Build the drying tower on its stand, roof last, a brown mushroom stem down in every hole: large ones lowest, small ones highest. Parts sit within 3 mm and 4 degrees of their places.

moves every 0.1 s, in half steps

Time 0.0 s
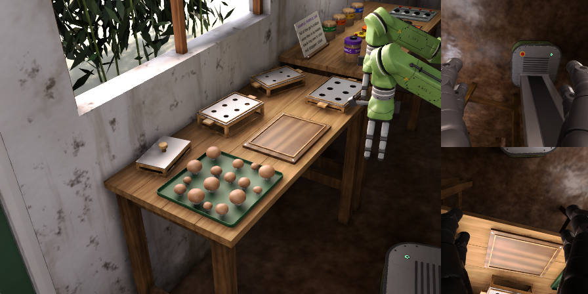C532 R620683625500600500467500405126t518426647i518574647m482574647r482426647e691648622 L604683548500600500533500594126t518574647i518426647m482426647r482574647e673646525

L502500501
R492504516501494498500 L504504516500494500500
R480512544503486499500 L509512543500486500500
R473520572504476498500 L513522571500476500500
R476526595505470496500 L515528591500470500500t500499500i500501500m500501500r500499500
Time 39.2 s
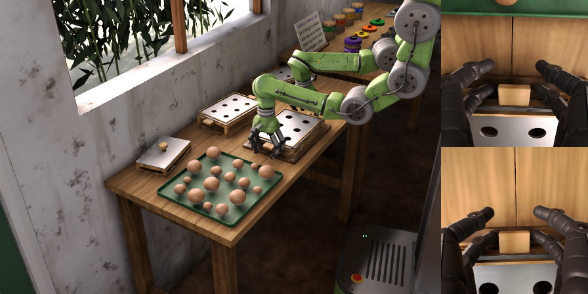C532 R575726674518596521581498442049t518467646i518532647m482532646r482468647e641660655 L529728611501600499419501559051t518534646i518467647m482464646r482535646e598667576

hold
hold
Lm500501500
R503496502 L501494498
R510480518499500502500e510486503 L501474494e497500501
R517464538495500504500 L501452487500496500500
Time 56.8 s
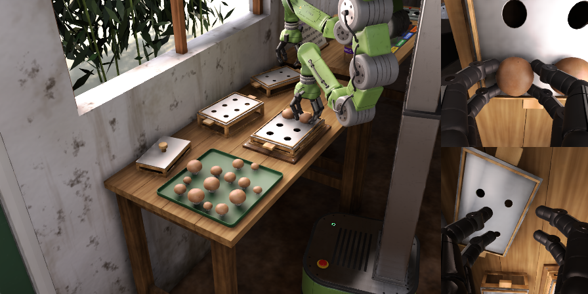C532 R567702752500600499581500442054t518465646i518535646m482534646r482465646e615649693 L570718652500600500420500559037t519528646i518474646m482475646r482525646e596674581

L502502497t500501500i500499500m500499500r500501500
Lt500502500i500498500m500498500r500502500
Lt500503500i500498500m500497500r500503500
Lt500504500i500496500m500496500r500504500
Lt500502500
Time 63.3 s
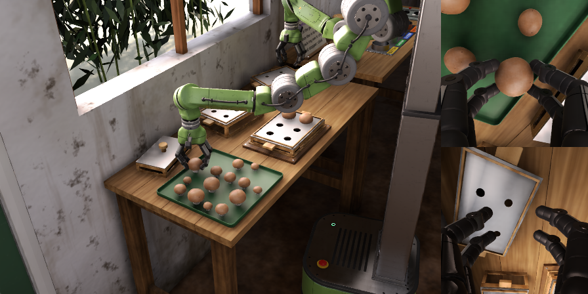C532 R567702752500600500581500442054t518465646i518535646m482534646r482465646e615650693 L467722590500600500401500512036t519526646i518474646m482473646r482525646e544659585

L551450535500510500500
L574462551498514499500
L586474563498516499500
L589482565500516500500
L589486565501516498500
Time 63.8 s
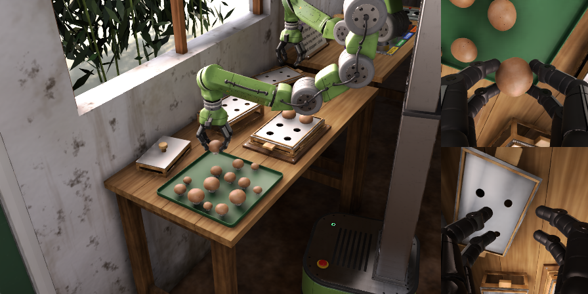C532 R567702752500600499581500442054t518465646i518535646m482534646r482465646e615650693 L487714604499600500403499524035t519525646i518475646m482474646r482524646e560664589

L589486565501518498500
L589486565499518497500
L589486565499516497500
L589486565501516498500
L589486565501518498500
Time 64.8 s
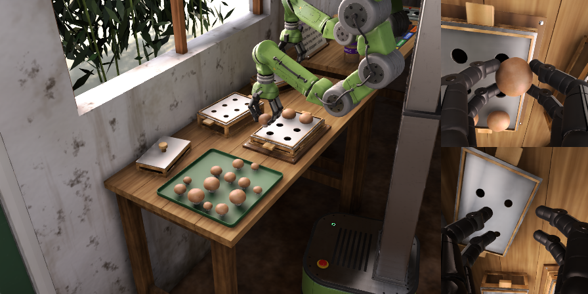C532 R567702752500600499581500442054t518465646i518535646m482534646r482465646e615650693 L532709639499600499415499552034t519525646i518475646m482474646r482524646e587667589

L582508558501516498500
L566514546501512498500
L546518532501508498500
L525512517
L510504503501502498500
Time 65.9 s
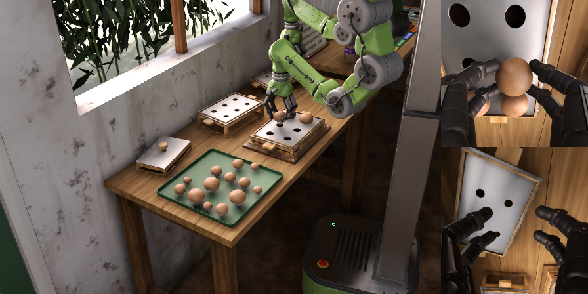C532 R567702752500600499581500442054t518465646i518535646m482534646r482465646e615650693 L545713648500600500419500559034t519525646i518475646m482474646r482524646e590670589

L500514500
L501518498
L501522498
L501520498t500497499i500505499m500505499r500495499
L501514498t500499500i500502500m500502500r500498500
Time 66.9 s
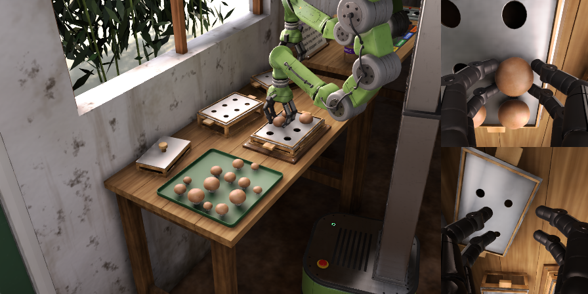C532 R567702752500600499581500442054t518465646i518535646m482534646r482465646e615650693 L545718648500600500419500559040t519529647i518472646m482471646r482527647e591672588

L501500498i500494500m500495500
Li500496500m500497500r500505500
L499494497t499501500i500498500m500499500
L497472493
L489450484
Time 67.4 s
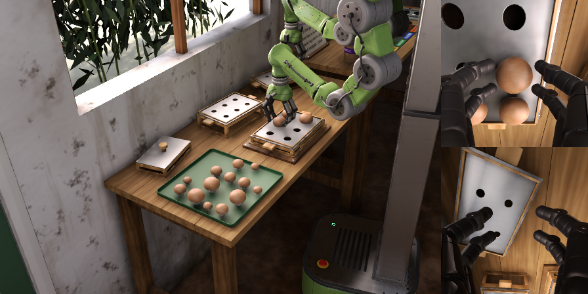C532 R567702752500600499581500442054t518465646i518535646m482534646r482465646e615650693 L544716648500600500419500559049t518533647i518467646m482468646r482533647e591671588

L467448462500498500500
L447462440t500503500i500497500m500497500r500503500
L435484426500498500500t500505500i500495500m500494500r500505500
L429498420500496500500i500495500r500505500
L429508416
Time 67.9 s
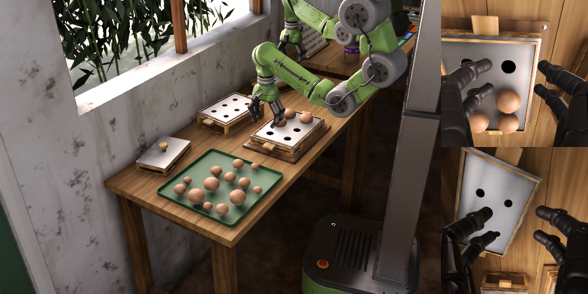C532 R567702752500600499581500442054t518465646i518535646m482534646r482465646e615650693 L529709631501600501418500557058t518537647i518463646m482463646r482537647e589667587

L427508416499498502500
L429508416499498502500
L429506416499496502500
L431506417
L430506414499496502500
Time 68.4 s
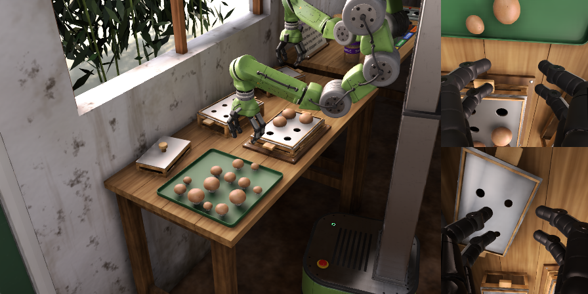C532 R567702752500600499581500442054t518465646i518535646m482534646r482465646e615650693 L510711609501600501417500555059t518537647i518462646m482462646r482538647e582666587

L433508413
L433508413497498501500
L436508413497496501500
L437506411
L441506408499496502500
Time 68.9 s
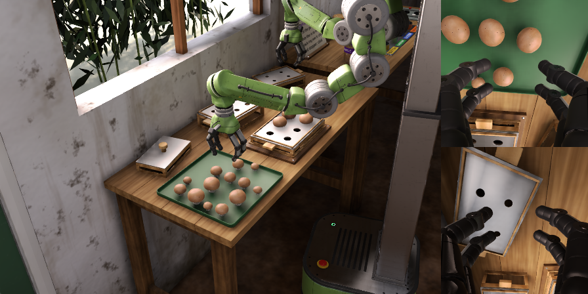C532 R567702752500600499581500442054t518465646i518535646m482534646r482465646e615650693 L493713586501600500415501553059t518537647i518462646m482462646r482538647e569664584

L443506408
L451506407498498503500
L457506412498498503500
L470510429499498502500
L481512449499498502500
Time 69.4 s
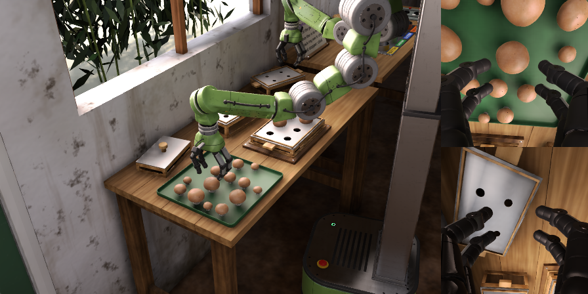C532 R567702752500600500581500442054t518465646i518535646m482534646r482465646e615650693 L482716565501600501414501551059t518537647i518462646m482462646r482538647e558661577

L493508473
hold
hold
hold
hold
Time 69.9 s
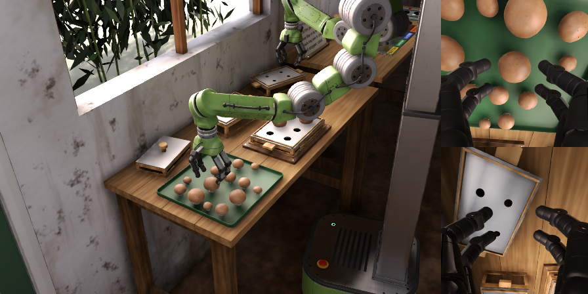C532 R567702752500600499581500442054t518465646i518535646m482534646r482465646e615650693 L481716563500600500414500550059t518537647i518462646m482462646r482538647e557661576

hold
L502516501t500496500i500505500m500505500r500495500
L502532501r500494500
L504538500t500498500i500502500m500502500r500498500
L502532501t500495500i500505500m500505500r500496500
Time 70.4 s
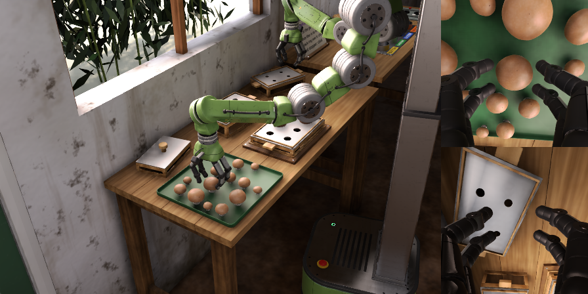C532 R567702752500600500581500442054t518465646i518535646m482534646r482465646e615650693 L481722563500600500414500551052t518534647i518466646m482466646r482533647e557663576

L503520499t500495500i500505500m500505500r500495500
L503508499t500495500
Lt500495500i500505500m500505500r500494500
Lt500495500i500505500m500505500r500494500
Lt500495500i500501500m500505500r500494500
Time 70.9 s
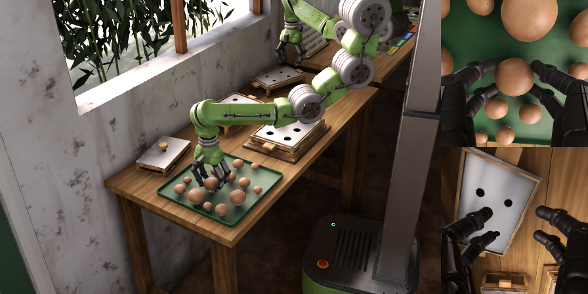C532 R567702752500600500581500442054t518465646i518535646m482534646r482465646e615650693 L481725563500600500414500550040t518527647i518471647m482472647r482527647e557664576

Lt501500500m500501500r500500499
Lt500497499i500506499m500505499r500494498
Lt500494498i500511497m500509498r500491497
L502496501
L505476515i500509498
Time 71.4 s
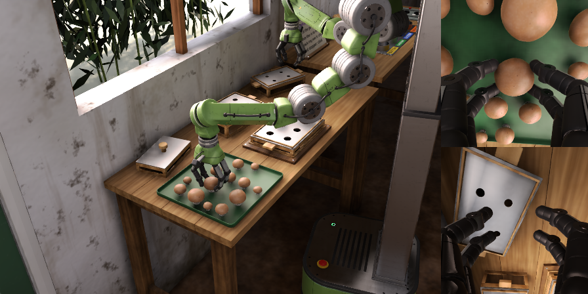C532 R567702752500600500581500442054t518465646i518535646m482534646r482465646e615650693 L481725563500600500414500550037t519526646i518473646m482474646r482526646e557664576

L512454531
L523446558500502500500
L535450582
L543462596501504498500
L550474600
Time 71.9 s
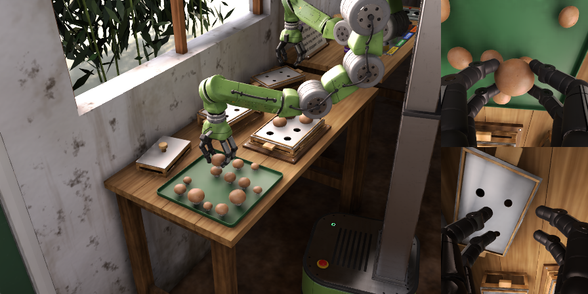C532 R567702752500600500581500442054t518465646i518535646m482534646r482465646e615650693 L489713582500600500415500552035t519525646i518474646m482474646r482525646e564663581

L555486598501504498500
L561492597
L567494591501502498500
L571494587503502499500
L578494584503504499500
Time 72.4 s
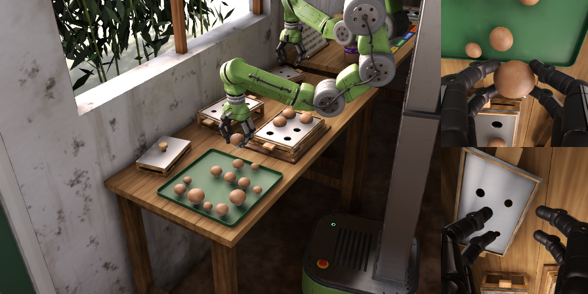C532 R567702752500600499581500442054t518465646i518535646m482534646r482465646e615650693 L506710606499600500416500554034t519525646i518474646m482474646r482525646e577665587

L583494580501504498500
L587494573
L590496568501502498500
L596498562501504498500
L601500558
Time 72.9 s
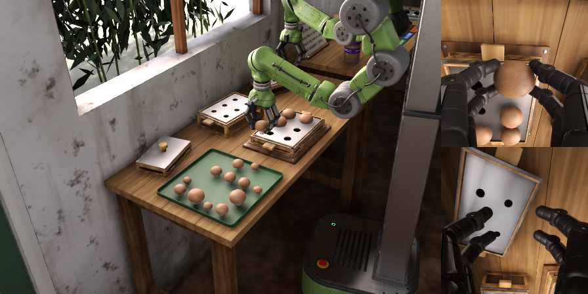C532 R567702752500600499581500442054t518465646i518535646m482534646r482465646e615650693 L526709623499600499418500557034t519525646i518474646m482474646r482525646e591667585

L602500552501502498500
L603502546501504498500
L604504541
L599506534
L580512522501502498500
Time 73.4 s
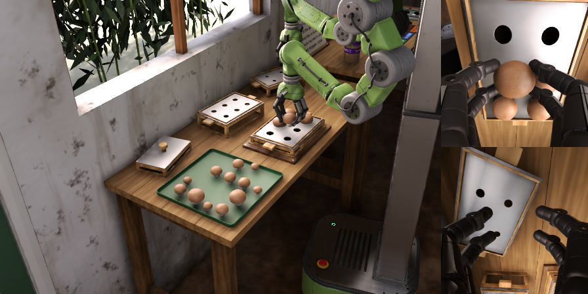C532 R567702752500600499581500442054t518465646i518535646m482534646r482465646e615650693 L555710636499600499419500559034t519525646i518474646m482474646r482525646e599668578

L555518514
L526514507
L511504502
hold
Li501506499m501508498r501493499
L501500498501500498500
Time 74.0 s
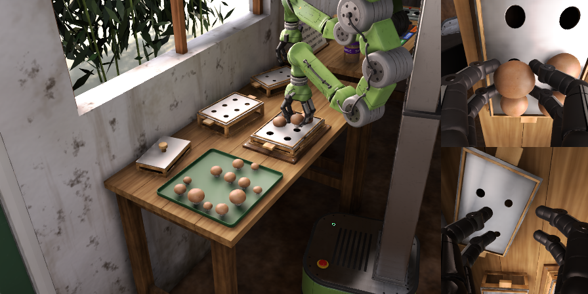C532 R567702752500600499581500442054t518465646i518535646m482534646r482465646e615650694 L560712637500600500419500559034t519525646i518474646m482474646r482525646e600670575

L500504496
L500508493
L500514493
L500520496
L501522498
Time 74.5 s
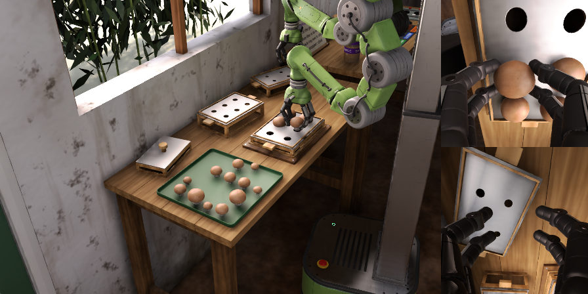C532 R567702752500600499581500442054t518465646i518535646m482534646r482465646e615650693 L559715636501600500419501559034t519525646i518474646m482474646r482525646e601671574

L503520499t499497499i501505499m501506498r501495499
L501514498t500499500i500502500m500502500r500498500
L501506498t500501500i500499500m500499500r500501500
L501502498t500501500m500499500r500501500
Lt500502500i500498500m500498500r500502500
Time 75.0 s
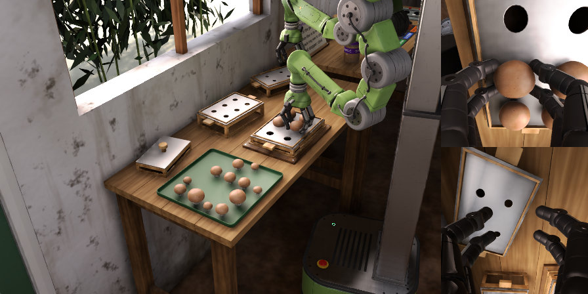C532 R567702752500600499581500442054t518465646i518535646m482534646r482465646e615650693 L559718636501600500419501559037t519526646i518473647m482473647r482527647e601672574

Lt500503500i500497500m500497500r500502500
Lt500506500i500494500m500494500r500506500
Lt500506500r500506500
Lt500504500r500504500
L501494498m500499500
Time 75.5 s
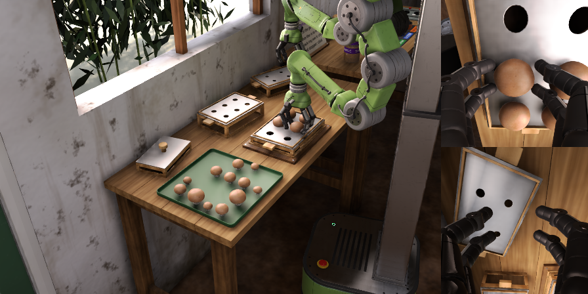C532 R567702752500600499581500442054t518465646i518535646m482534646r482465646e615650694 L559718636501600500419501559049t519533646i518467647m482467647r482533647e601672574

L496472495
L484448492
L455440485500494500500
L427452475500490500500t500503500i500497500m500497500r500503500
L408476463500488500500t500505500i500495500m500495500r500505500
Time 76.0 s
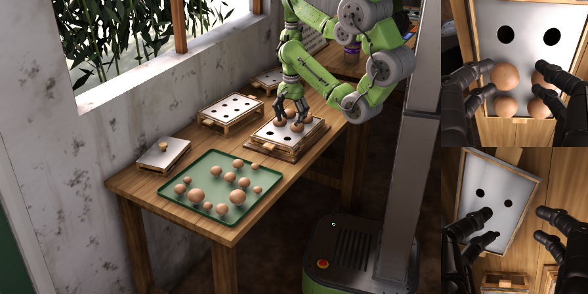C532 R567702752500600499581500442054t518465646i518535646m482534646r482465646e615650694 L553709634501600500418500557050t519533646i518467647m482467647r482533647e599668578

L400496456499488502500
L400506449499488502500
L404508442499488502500
L408508436499488502500
L414508430501488503500
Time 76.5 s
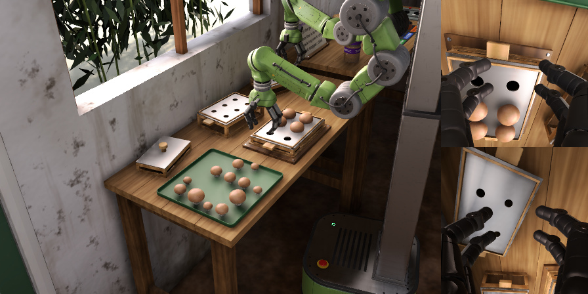C532 R567702752500600499581500442054t518465646i518535646m482534646r482465646e615650693 L527708622501600500412501548059t519538646i518462647m482462647r482537647e590667585

L421508422501488503500
L428508415498488503500
L436508408498488503500
L445508402499488502500
L455508396499488502500
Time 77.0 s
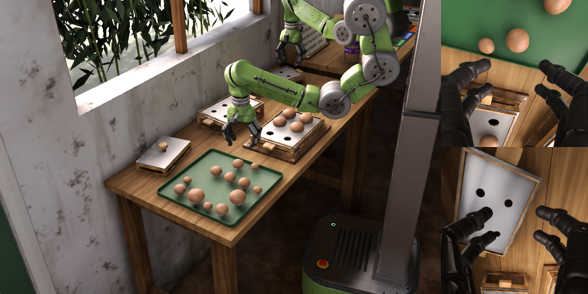C532 R567702752500600499581500442054t518465646i518535646m482534646r482465646e615650693 L508710600501600501407500538060t519538646i518462647m482462647r482537647e580666585

L464508392499486502500
L474510391499486502500
L482508389497488501500
L492508388497488501500
L500508388497488501500
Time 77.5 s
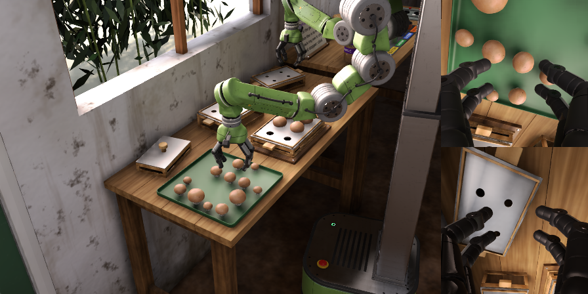C532 R567702752500600499581500442054t518465646i518535646m482534646r482465646e615650693 L500713569501600501403500526060t519538646i518462647m482462647r482537647e574666579

L506508392499488502500
L511508399499488502500
L511512420497490501500
L511514443498494499500
L506508471
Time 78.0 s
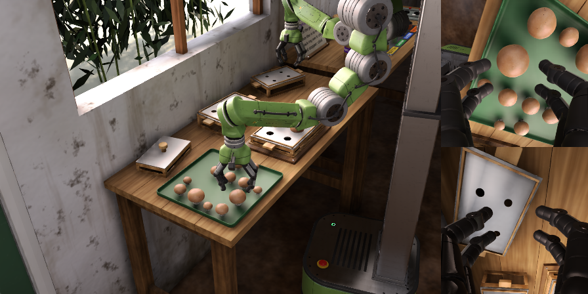C532 R567701752500600500581500442054t518465646i518535646m482534646r482465646e615650693 L501716546500600501401500517060t519538646i518462647m482462647r482537647e572666573

hold
L502500501
hold
hold
hold
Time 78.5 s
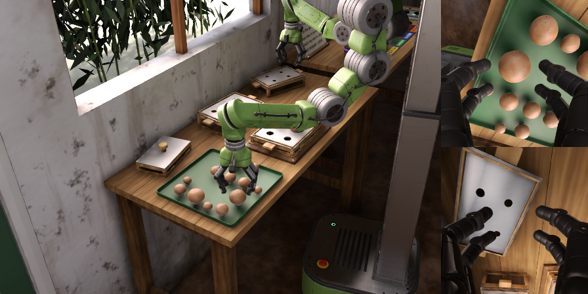C532 R567702752500600499581500442054t518465646i518535646m482534646r482465646e615650693 L502716545500600501401500516060t519538646i518462647m482462647r482537647e572666573

L502516501t500495500i500505500m500505500r500496500
L502532501499500502500t500496500r500494500
L501538498t500498500i500502500m500502500r500498500
L501532498t500495500i500505500m500505500r500495500
L503520499i500505500m500505500r500495500
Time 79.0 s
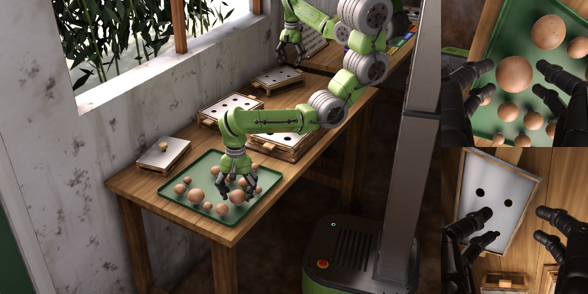C532 R567702752500600500581500442054t518465646i518535646m482534646r482465646e615650693 L502723545500600500401500517052t519535646i518466647m482466647r482534647e573668573

L503508499
Lt500495500i500505500m500505500r500494500
L502500501t500495500i500505500m500505500r500494500
L502500501t500495500i500505500m500505500r500494500
Lt500495500i500501500m500501500r500499500
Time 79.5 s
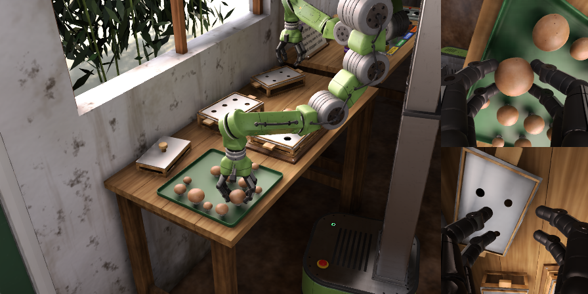C532 R567702752500600500581500442054t518465646i518535646m482534646r482465646e615650693 L502725545500600500401500516038t519527647i518472647m482473647r482527647e573668573

Lt500497499i500505499m500505499r500495498
Lt500495498i500510497m500510497r500490497
L502496501
L500474512500502500500m500509498
L497452528500504500500i500508498m500507498
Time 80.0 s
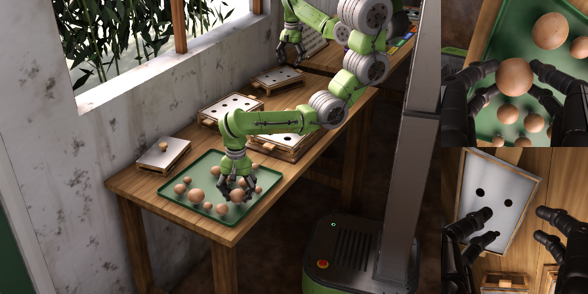C532 R567702752500600500581500442054t518465646i518535646m482534646r482465646e615650693 L502724545500600500401500517035t519525646i518474646m482474646r482525646e573668574

L493448559500508500500
L490458587500512500500
L491468604500514500500
L495474609501514498500
L504482610501514498500
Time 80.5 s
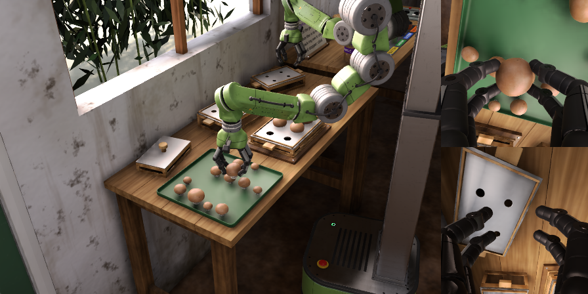C532 R567702752500600500581500442054t518465646i518535646m482534646r482465646e615650693 L499713565500600500403500526034t519525646i518475646m482475646r482525646e574666579

L513488610503516499500
L520492610502516501500
L529494608502516501500
L537492606503514499500
L544492601503514499500
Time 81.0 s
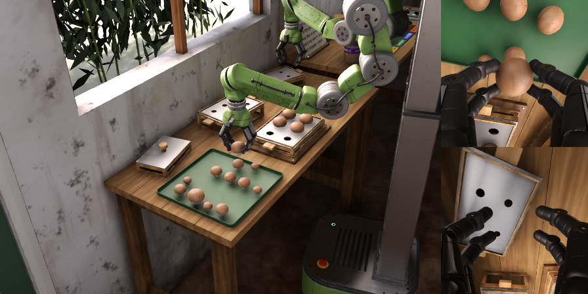C532 R567702752500600500581500442054t518465646i518535646m482534646r482465646e615650693 L505710597500600500408500540034t519525646i518475646m482475646r482524646e579666585

L552492596500516500500
L560492594501516498500
L569494588503514499500
L573494584503514499500
L576498576503516499500
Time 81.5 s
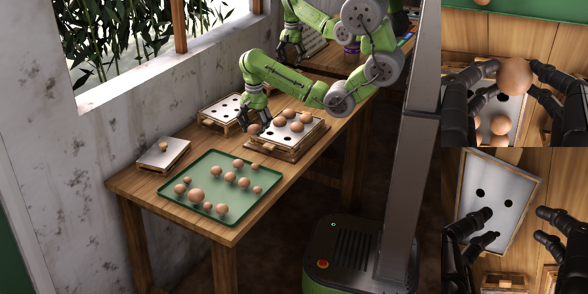C532 R567702752500600499581500442054t518465646i518535646m482534646r482465646e615650693 L521709621500600499415500552034t519525646i518475646m482475646r482524646e587667587

L574504568501514498500
L561516550501510498500
L542522532503506499500
L520516514503504499500
hold
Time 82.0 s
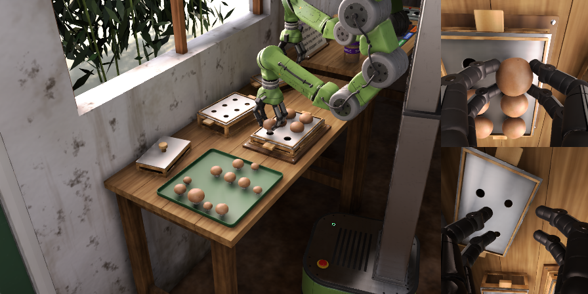C532 R567702752500600499581500442054t518465646i518535646m482534646r482465646e615650693 L534712633500600500420500559034t519525646i518475646m482475646r482524646e592669585

L501498498
hold
hold
hold
L501504498
L500508500
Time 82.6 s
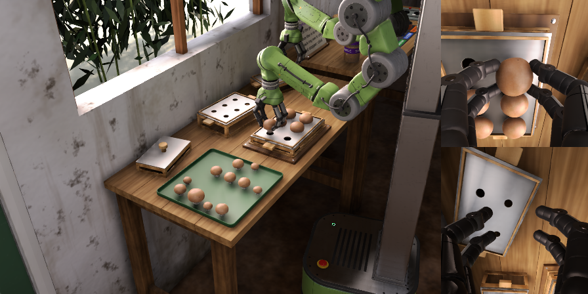C532 R567702752500600499581500442054t518465646i518535646m482534646r482465646e615650693 L534713633500600500420500560034t519525646i518475646m482475646r482524646e592669585

L500514500
L503518499
L504522498
L501520498t499497499i500505499m500504499r500495499
L501514498t500499500i500502500m500502500r500498500
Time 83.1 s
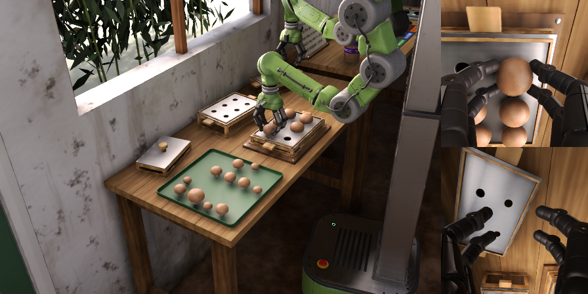C532 R567702752500600499581500442054t518465646i518535646m482534646r482465646e615650693 L534718633500600500420500560034t519525646i518475646m482475646r482524646e592671585

L501506498t500501500i500499500m500499500r500501500
Lt500501500i500499500m500499500r500501500
L501500498t500502500i500498500m500498500r500502500
Lt500502500i500498500m500498500r500502500
Lt500505500i500495500m500494500r500507500
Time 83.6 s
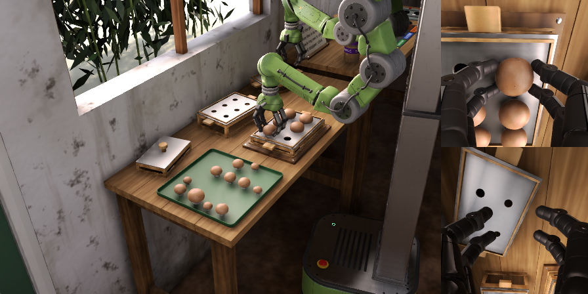C532 R567702752500600499581500442054t518465646i518535646m482534646r482465646e615650693 L534718633500600500420500559040t519528646i518472646m482472646r482527647e592671585

Lt500505500i500495500
hold
hold
hold
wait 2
L497472493500498500500
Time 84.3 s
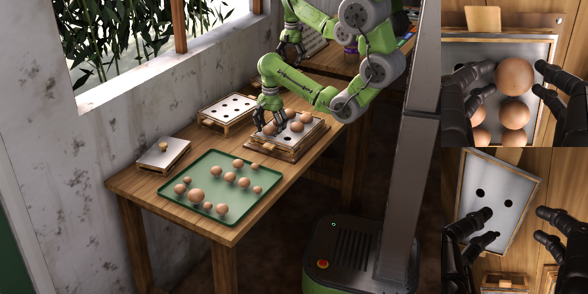C532 R567702752500600499581500442054t518465646i518535646m482534646r482465646e615650693 L534718633500600500420500559049t519533646i518467646m482467646r482533647e592671585

L489446487500496500500
L468446464500488500500
L447464440500480500500t499503500i500497500m500497500r500503500
L431484424500476500500t499505500i500495500m500495500r500505500
L427498419498476499500
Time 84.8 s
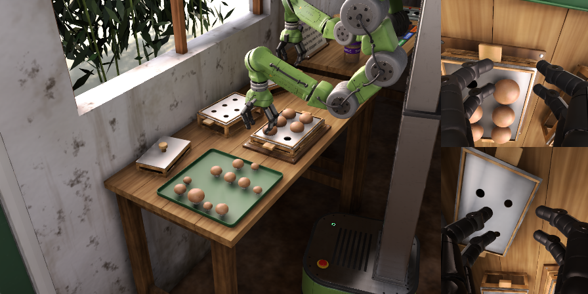C532 R567702752500600499581500442054t518465646i518535646m482534646r482465646e615650693 L524708623500600501413500549053t518535646i518465646m482465646r482535647e589667586

L426506418497474501500
L426506418499474502500
L428508417499474502500
L429506416499474502500
L429506416499474502500
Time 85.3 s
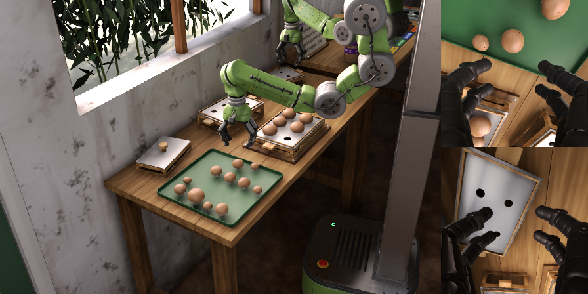C532 R567702752500600499581500442054t518465646i518535646m482534646r482465646e615650693 L503710599501600501403500525058t518537646i518463646m482463646r482538647e578667586

L429506416499474502500
L430508414497474501500
L433508413499474502500
L434506412499474502500
L436506413499474502500
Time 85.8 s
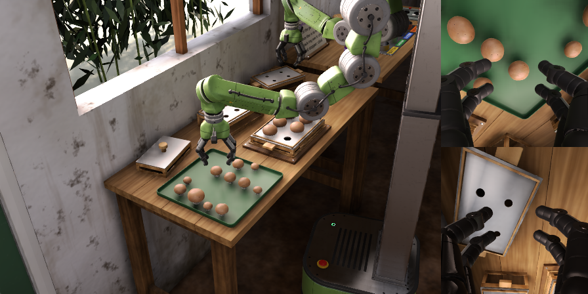C532 R567702752500600499581500442054t518465646i518535646m482534646r482465646e615650693 L485713576501600501400501501058t518537646i518463646m482463646r482538647e562664581

L440506410499474502500
L443506408499474502500
L448504408499474502500
L454506414499476502500
L468510429498482503500
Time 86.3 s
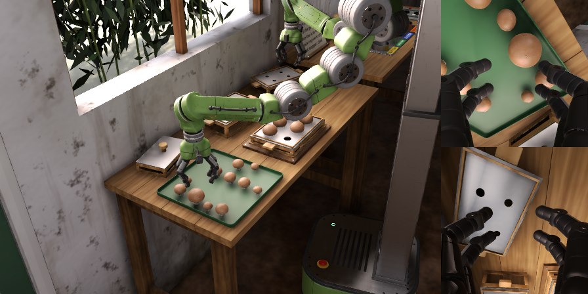C532 R567702752500600500581500442054t518465646i518535646m482534646r482465646e615650693 L471715553501600501402501479058t518537646i518463646m482463646r482538647e546658571

L481512449498486503500
L494508475
hold
L502498501
hold
